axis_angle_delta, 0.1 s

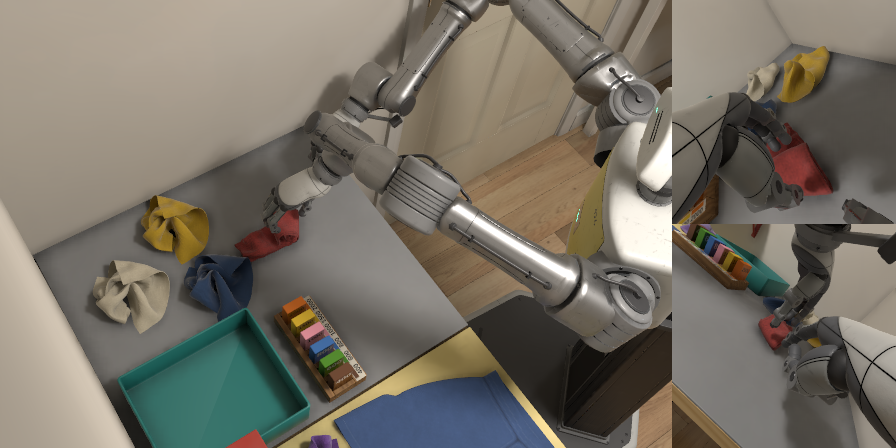R 672 -96 30, 15 30 -94, 43 84 34, 0, tips 27 86 101, 32 119 131, 5 44 71, -10 41 63. L 714 47 57, 8 7 -99, -76 -64 -10, 52, tips 13 -17 134, 25 -85 135, 7 -85 135, -12 -85 131. Base. Camera 452 919 1504, 9 -52 -85, -96 -26 6

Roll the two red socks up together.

right position: 0.0 0.0 0.0; thumb: 0.0 0.0 0.1; index: 0.0 0.0 0.0; middle: 0.0 0.0 0.0; ring: 0.0 0.0 0.0
left position: -0.6 -0.5 0.0; rotation: 0.08 -1.00 0.00 0.4; gripper: 5.6; thumb: 0.0 0.3 0.0; index: 0.0 -0.3 0.0; middle: 0.0 -0.2 0.0; ring: 0.0 -0.3 0.0
base: 0.0 0.0 0.0
